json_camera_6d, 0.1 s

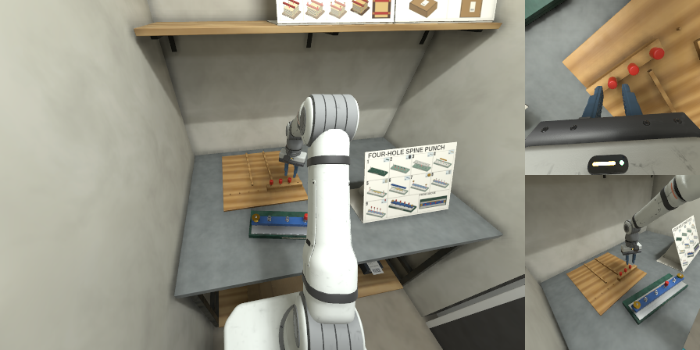R 132 -6 889, 0 75 67, -93 -24 27, 30. Base. Camera 692, 0 -74 -67
{"arm": {"position": [0.132, -0.006, 0.889], "rotation": [-0.361, 0.620, -0.696, -0.932, -0.240, 0.270], "gripper": 0.030}, "base": [0.000, 0.000, 0.000]}

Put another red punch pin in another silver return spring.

{"arm": {"position": [0.132, 0.002, 0.896], "rotation": [-0.361, 0.621, -0.696, -0.932, -0.240, 0.270], "gripper": 0.030}, "base": [0.000, 0.000, 0.000]}
